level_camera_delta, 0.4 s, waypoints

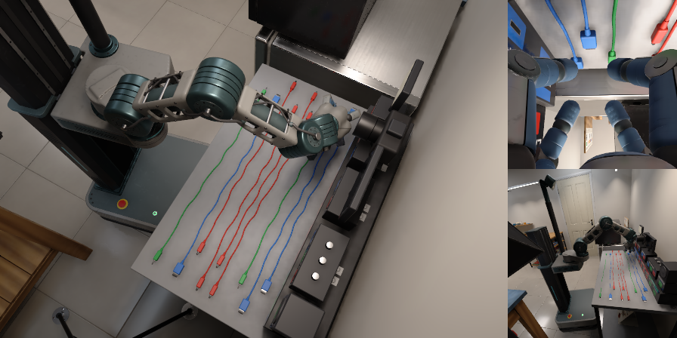R 259 948 549, 36 74 56, -31 -47 82, 49, tips 0 -33 157, 34 0 157, 0 34 157, -34 0 157. Base. Camera 1035, 2 93 38, 100 -2 0

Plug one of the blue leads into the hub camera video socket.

R514540513520495488499i499500500m500499500r501500500 B500500500
